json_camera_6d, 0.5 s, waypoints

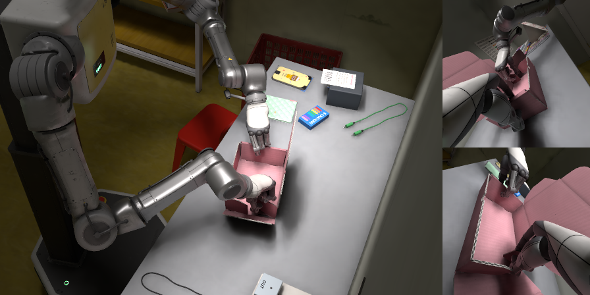R 117 166 1566, 22 73 65, 68 -59 43, 0, tips 18 43 122, 20 57 123, 7 49 67, -11 46 60. L 113 13 1692, 15 86 49, -2 -49 87, 2, tips 18 -39 122, 19 -66 122, 7 -50 68, -11 -47 60. Base. Camera 2152, 3 -67 -74
{"right": {"position": [0.117, 0.166, 1.566], "rotation": [-0.698, -0.347, 0.627, 0.682, -0.588, 0.434], "gripper": 0.000, "thumb": [0.018, 0.043, 0.122], "index": [0.020, 0.057, 0.123], "middle": [0.007, 0.049, 0.067], "ring": [-0.011, 0.046, 0.060]}, "left": {"position": [0.113, 0.013, 1.692], "rotation": [-0.988, 0.140, 0.059, -0.018, -0.494, 0.869], "gripper": 0.002, "thumb": [0.018, -0.039, 0.122], "index": [0.019, -0.066, 0.122], "middle": [0.007, -0.050, 0.068], "ring": [-0.011, -0.047, 0.060]}, "base": [0.000, 0.000, 0.000]}

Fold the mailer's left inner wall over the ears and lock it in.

{"right": {"position": [0.117, 0.169, 1.566], "rotation": [-0.695, -0.350, 0.629, 0.686, -0.585, 0.433], "gripper": 0.000, "thumb": [0.018, 0.068, 0.110], "index": [0.025, 0.035, 0.107], "middle": [0.007, 0.049, 0.067], "ring": [-0.011, 0.046, 0.060]}, "left": {"position": [0.114, 0.010, 1.692], "rotation": [-0.989, 0.139, 0.054, -0.021, -0.489, 0.872], "gripper": 0.000, "thumb": [0.020, -0.065, 0.111], "index": [0.023, -0.043, 0.108], "middle": [0.007, -0.049, 0.068], "ring": [-0.011, -0.047, 0.060]}, "base": [0.000, 0.000, 0.000]}
